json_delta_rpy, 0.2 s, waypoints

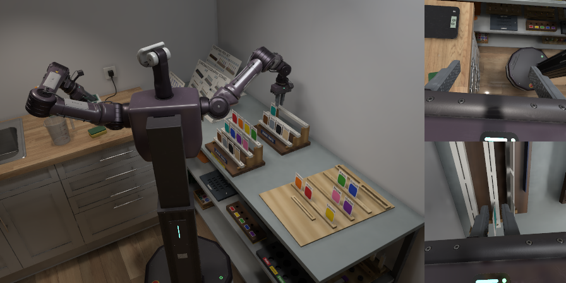R 453 -600 202, -1 5 -100, -38 92 6, 20. L 333 380 359, 22 -60 -77, -94 -35 0, 110. Base. Camera -1267 -130 1162, 82 -4 -57, -8 -100 -5

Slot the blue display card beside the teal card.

{"right": {"position": {"x": -50.6, "y": -19.3, "z": -5.8}, "rotation": {"roll": -0.4, "pitch": -0.1, "yaw": -0.4}}, "left": {"position": {"x": -0.2, "y": -1.2, "z": 0.4}, "rotation": {"roll": 0.1, "pitch": -0.1, "yaw": 0.0}}, "base": {"forward": -0.2, "left": -0.1, "turn_left": 0.0}}
